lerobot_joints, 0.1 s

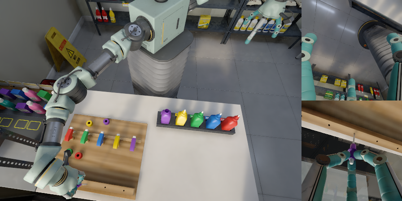R joints 66 88 -61 49 -129 101 87, 302 -818 186, 8 -16 -98, 92 40 1, 9, tips 0 -12 146, 11 6 146, -10 6 146. L joints 126 39 -98 98 -104 126 -74, 451 198 416, 0 0 -100, 0 -100 0, 142, tips 0 82 147, 71 -41 147, -71 -41 147. Torso joints 456. Base. Camera 526 -591 879, -34 34 -88, 72 69 -1
{"right_j1.pos": 66.2, "right_j2.pos": 87.7, "right_j3.pos": -61.3, "right_j4.pos": 49.1, "right_j5.pos": -129.4, "right_j6.pos": 101.0, "right_j7.pos": 86.6, "right_grip.pos": 6, "right_thumb_x.pos": 0.0, "right_thumb_y.pos": -12.1, "right_thumb_z.pos": 146.1, "right_index_x.pos": 11.5, "right_index_y.pos": 6.4, "right_index_z.pos": 146.0, "right_middle_x.pos": -10.5, "right_middle_y.pos": 6.0, "right_middle_z.pos": 146.1, "left_j1.pos": 126.1, "left_j2.pos": 38.6, "left_j3.pos": -98.2, "left_j4.pos": 97.6, "left_j5.pos": -104.3, "left_j6.pos": 125.5, "left_j7.pos": -74.4, "left_grip.pos": 100, "left_thumb_x.pos": 0.0, "left_thumb_y.pos": 82.0, "left_thumb_z.pos": 146.6, "left_index_x.pos": 71.1, "left_index_y.pos": -41.1, "left_index_z.pos": 146.5, "left_middle_x.pos": -71.1, "left_middle_y.pos": -41.0, "left_middle_z.pos": 146.5, "t1.pos": 456.2, "forward.pos": 0.0, "left.pos": 0.0, "turn_left.pos": 0.0}

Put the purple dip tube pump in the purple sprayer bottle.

{"right_j1.pos": 79.6, "right_j2.pos": 86.7, "right_j3.pos": -56.2, "right_j4.pos": 50.8, "right_j5.pos": -151.9, "right_j6.pos": 121.7, "right_j7.pos": 74.3, "right_grip.pos": 0, "right_thumb_x.pos": 0.0, "right_thumb_y.pos": -5.1, "right_thumb_z.pos": 143.0, "right_index_x.pos": 2.4, "right_index_y.pos": 1.1, "right_index_z.pos": 140.9, "right_middle_x.pos": -0.5, "right_middle_y.pos": 0.5, "right_middle_z.pos": 140.4, "left_j1.pos": 126.2, "left_j2.pos": 38.7, "left_j3.pos": -98.2, "left_j4.pos": 97.6, "left_j5.pos": -104.3, "left_j6.pos": 125.5, "left_j7.pos": -74.4, "left_grip.pos": 100, "left_thumb_x.pos": 0.0, "left_thumb_y.pos": 82.0, "left_thumb_z.pos": 146.6, "left_index_x.pos": 71.1, "left_index_y.pos": -41.1, "left_index_z.pos": 146.5, "left_middle_x.pos": -71.1, "left_middle_y.pos": -41.0, "left_middle_z.pos": 146.5, "t1.pos": 456.3, "forward.pos": 0.0, "left.pos": 0.0, "turn_left.pos": 0.0}
